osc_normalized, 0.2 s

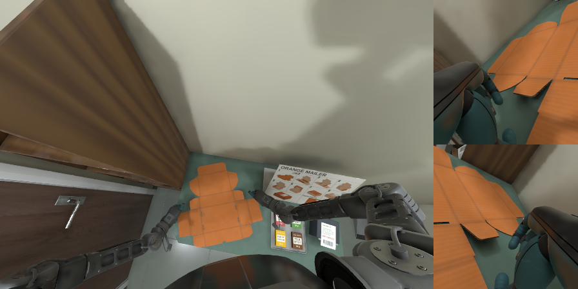R 184 -238 870, 15 13 -98, 78 59 20, 24, tips 17 20 107, 16 74 108, 6 43 74, -10 40 66. L 202 210 869, 15 -14 -98, -74 64 -20, 24, tips 17 -20 107, 16 -74 108, 6 -44 75, -10 -40 66. Base. Head -12 69. Camera 215 -12 1810, 35 -8 -93, -21 -98 0

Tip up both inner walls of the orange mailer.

[-0.066, -0.125, -0.162, -0.022, 0.021, -0.026, 0.50, 0.000, 0.000, 0.000, 0.000, 0.000, 0.000, 0.000, 0.000, 0.000, 0.000, 0.000, 0.000, -0.056, 0.128, -0.161, 0.020, 0.012, 0.022, 0.50, 0.000, 0.000, 0.000, 0.000, 0.000, 0.000, 0.000, 0.000, 0.000, 0.000, 0.000, 0.000, 0.000, 0.000, 0.000, 0.000, 0.000]
